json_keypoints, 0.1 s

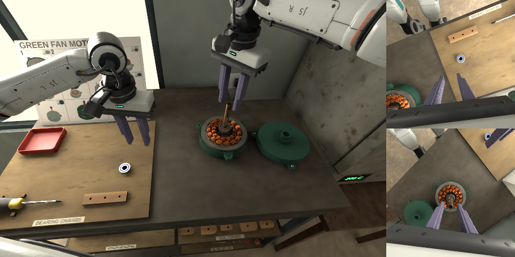R 566 -2 188, 0 0 -100, 56 83 0, 40. L 432 240 112, 0 0 -100, -8 100 0, 40. Base. Head 12 49. Camera 146 16 533, 64 14 -75, 21 -98 0
{"right": {"points": [566.6, -1.5, 307.6, 549.7, -26.5, 187.6, 583.1, 23.1, 187.5]}, "left": {"points": [432.0, 239.3, 231.6, 429.3, 269.4, 111.7, 434.4, 210.0, 111.5]}, "base": [0.0, 0.0, 0.000], "head": [0.210, 0.851]}

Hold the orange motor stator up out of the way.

{"right": {"points": [566.4, -2.1, 272.8, 549.5, -27.1, 152.9, 582.9, 22.5, 152.8]}, "left": {"points": [431.9, 239.5, 231.7, 429.3, 269.7, 111.8, 434.3, 210.2, 111.6]}}
